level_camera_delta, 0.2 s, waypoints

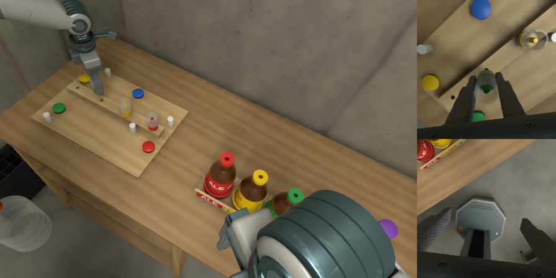R 100 460 41, 0 100 0, 37 0 -93, 128. L -303 743 676, 0 100 0, 51 0 -86, 34. Base. Camera 848, 9 83 55, 99 -10 0

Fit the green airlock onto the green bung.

R500500500 L522476486500500500490 B500500500
